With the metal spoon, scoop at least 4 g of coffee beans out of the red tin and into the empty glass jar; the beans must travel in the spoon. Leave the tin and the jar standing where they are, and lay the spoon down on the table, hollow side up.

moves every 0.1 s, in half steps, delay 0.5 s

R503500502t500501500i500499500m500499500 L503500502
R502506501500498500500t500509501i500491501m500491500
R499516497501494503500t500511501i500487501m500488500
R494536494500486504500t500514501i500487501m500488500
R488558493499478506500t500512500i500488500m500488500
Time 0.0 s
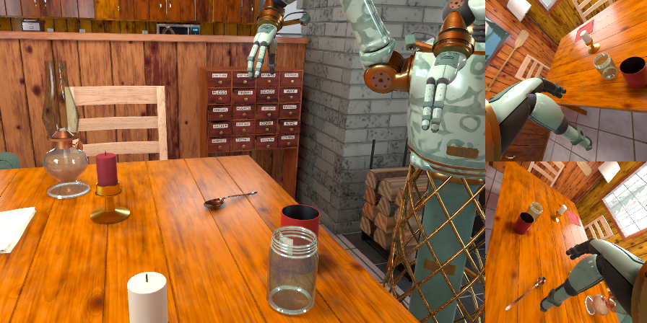C518 R514526508500600500454500411081t513490603i518589604m503590605e555474489 L583536426500600500546500589081t513510603i518411604m503411605e642486417

R480578491500470509500t500512500i500489500m500488500
R475596491500464512500t500512500i500490500m500488500
R475604491501460514500t500512500i500488500m500488500
R476606489501458514500t500510500i500494500m500489500
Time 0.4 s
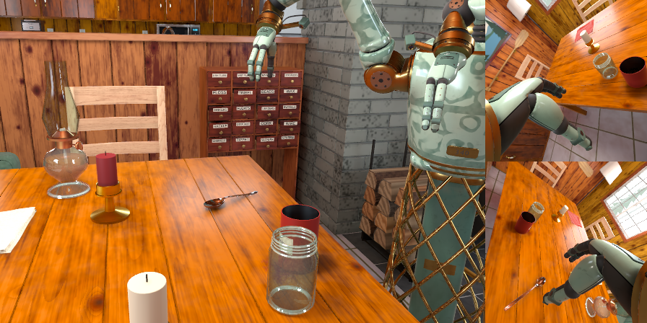C518 R514528508499600500457500410067t513499604i518578605m503580605e554474489 L583536427500600500546500589081t513510603i518411604m503411605e642486417

R478606490499458513500t500503500i500494500m500495500 L504500500
R477606492499460513500t500503500m500497500
R476606494501460514500t500503499i500495499m500498499e459574541
R477606496501460514500t501512497i500491498m500495499
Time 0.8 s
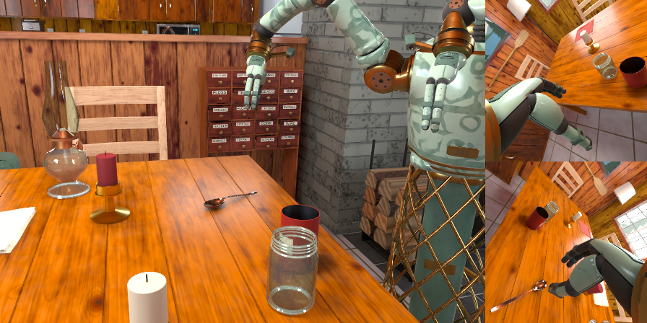C518 R508547505492600499480497402039t513513605i518565606m503565605e547479493 L583536427500600500546500589081t513510603i518411604m503411605e641486417

R480596498500464512500t500501500i500500499m500499500
R485582498501470510500i500503501
R489560499501478507500
R494536499499486506500m500501500
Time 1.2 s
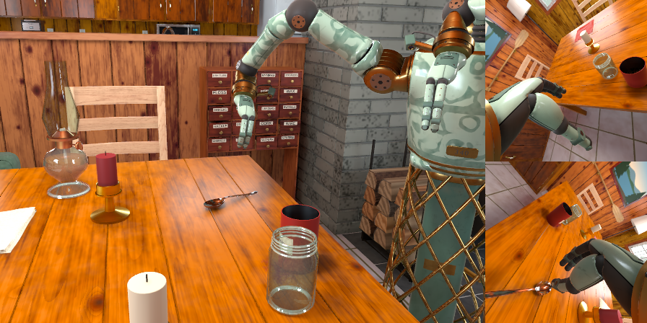C518 R502571503484599495512497401025t513520605i518557606m503558605e536492500 L583536426500600500546500589081t513510603i518411604m503411605e642486417

R500518500500492504500
hold
R504498500
hold
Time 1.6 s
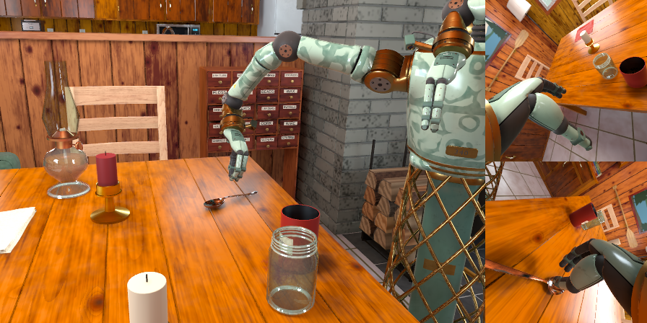C518 R496592502478597490537499407020t513523604i518556605m503556605e530510509 L583536427500600500546500589081t513510603i518411604m503411605e642486417

hold
R506500501
R505506503
R503516502
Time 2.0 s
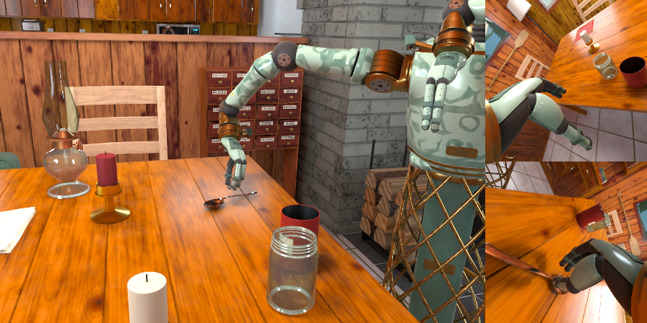C518 R495596502476597489542500409022t513522604i518557606m503556605e529516511 L583536426500600500546500589081t513510603i518411604m503411605e642486417

R504526500
R506528501
R505526503
R503520502500502500500
R505510503e505522512
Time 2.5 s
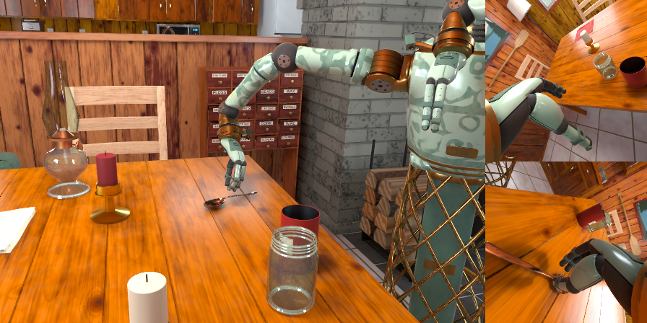C518 R495597502476597489542500409022t513522604i518557606m503556605e529517512 L583536426500600500546500589081t513510603i518411604m503411605e642486417

R506502501e503510502
hold
hold
Ri500500499
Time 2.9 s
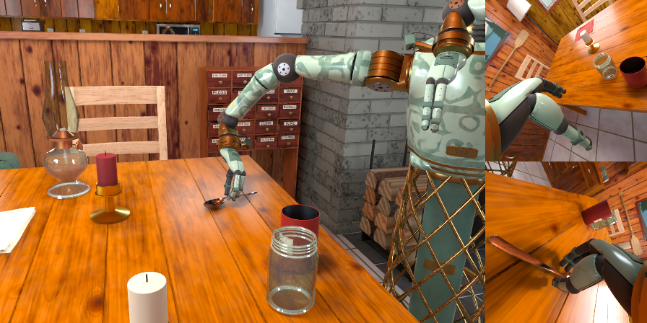C518 R495604503477597489542500409022t513522604i518557606m503556605e530523516 L583536426500600500546500589081t513510603i518411604m503411605e642486417

hold
hold
Rt500505500i500496500m500495500
Ri500497500
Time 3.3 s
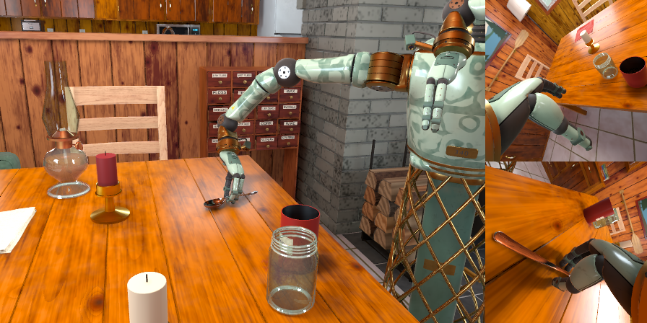C518 R494605503477597490541500409022t513522604i518557606m503556605e531526518 L583536426500600500546500589081t513510603i518411604m503411605e642486417

Rt500505500i500496500m500495500
Rt500505500i500496500m500495500
Rt500505500m500495500
Rt500505500i500496500
Rt500503500i500496500
Rt500503499i500499500
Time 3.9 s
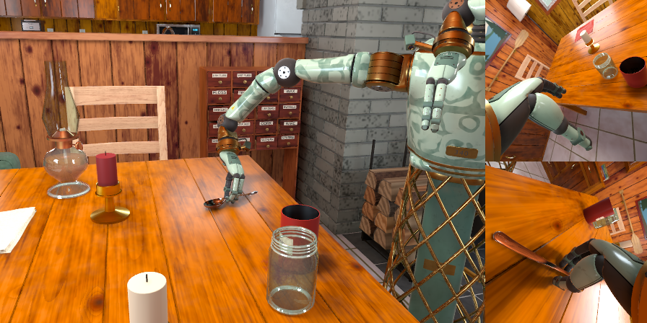C518 R494605503477597489541500409016t513525605i518554605m503553605e531526518 L583536427500600500546500589081t513510603i518411604m503411605e642486417

Rt501507498i500497499m500497499
hold
Ri500497499m500497499
Rt500502499
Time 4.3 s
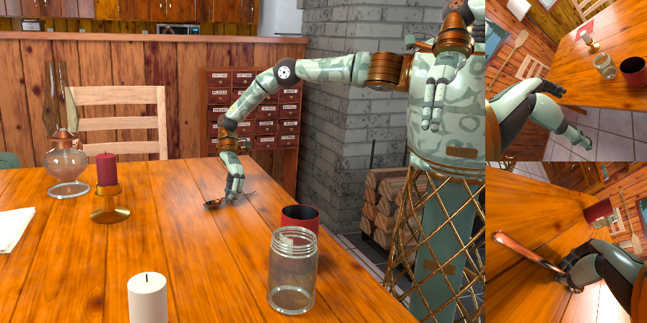C518 R494605503477597489541500409006t513530605i518550605m503548605e531526518 L583536426500600500546500589081t513510603i518411604m503411605e642486417

hold
Rt499501500i500499500
hold
hold
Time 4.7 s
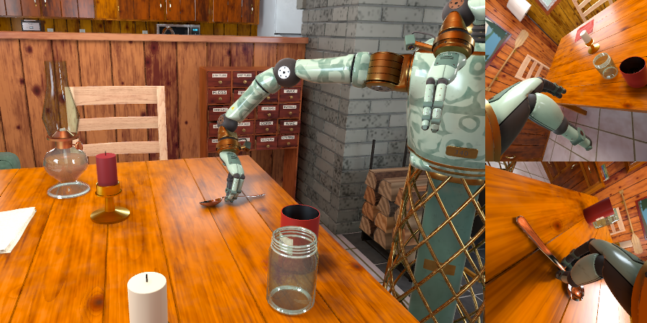C518 R494606503477597489541500409000t514535603i518547604m503546605e531526518 L583536426500600500546500589081t513510603i518411604m503411605e642486417

hold
Rm500499500
Rt500501500
R511494504t501500500i499500500
R516494509500498500500
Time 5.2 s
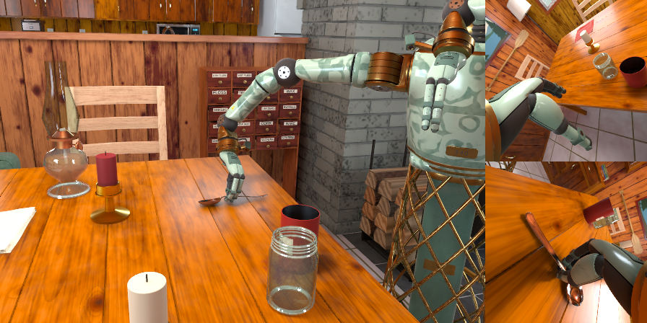C518 R494606503477597489541500409000t513535604i518546605m503545605e531526518 L583536426500600500546500589081t513510603i518411604m503411605e642486417

R525496521500496500500t500499500
R535496536500494500500i500501500
R544494548500492500500
R551494556499492502500t499499500m500502500
R554494560499490502500m500500501
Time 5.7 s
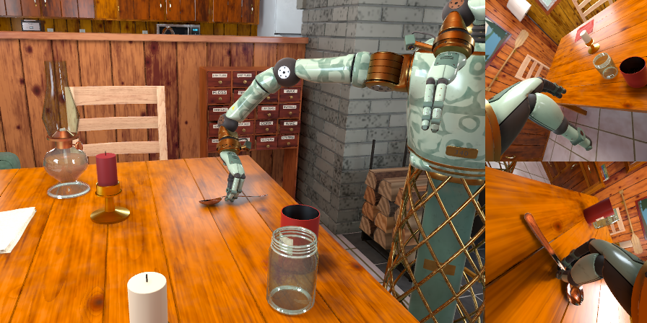C518 R495605504477597489542500409000t513535604i517547605m503545605e531526518 L583536426500600500546500589081t513510603i518411604m503411605e642486417

R554496560500490500500m500499500
R554498560501490498500t500503499i500498500
R554496560501490498500m500500499
R549496555500490500500m500499499
